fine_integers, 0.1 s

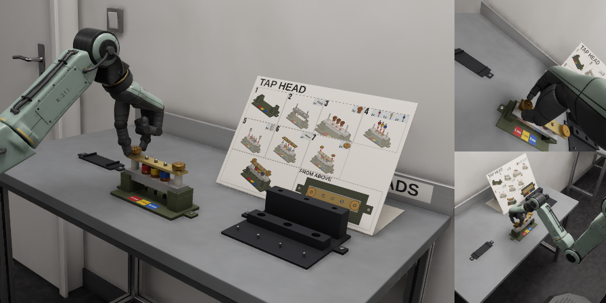R 580 59 117, 0 1 -100, 99 10 0, 16, tips 18 30 149, 21 77 150, 9 54 84, -14 50 74. Camera -70 -858 453, 69 66 -29, 71 -71 6
58035,5888,11698,-21005,-23320,-110,1611,1816,3049,14909,2129,7740,15019,858,5400,8399,-1351,5024,7366

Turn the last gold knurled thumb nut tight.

58053,5871,11712,-21011,-23311,-99,1359,616,3349,14909,3329,7540,15019,858,5396,8320,-1353,5022,7376
